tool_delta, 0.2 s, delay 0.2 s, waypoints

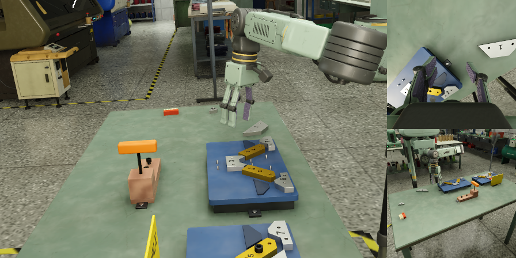R 94 357 1047, -13 99 1, 70 9 71, 66. Base. Camera 446, -2 34 94, 100 7 0

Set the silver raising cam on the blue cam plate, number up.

R531561503495500591500 B500500500
